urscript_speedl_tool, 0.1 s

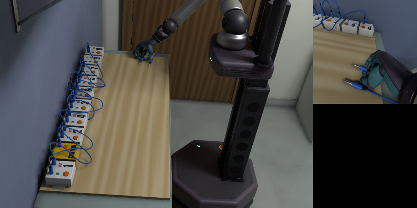R 1 1100 1785, -12 90 -42, -97 0 26, 4, tips 17 32 106, 18 59 108, 6 43 74, -10 40 66, -22 39 59. Base. Camera 1111, 5 61 79, 100 -7 0

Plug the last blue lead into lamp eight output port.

speedl(in_tool([0.000, 0.000, 0.000, 0.00, 0.00, 0.00]), a=5)
rq_move(255)
set_thumb([0.000, 0.014, -0.002])
set_index([0.001, -0.019, -0.008])
set_middle([0.000, 0.000, 0.000])
set_ring([0.000, 0.000, 0.000])
set_little([0.000, 0.000, 0.000])
set_base([0.000, 0.000, 0.00])
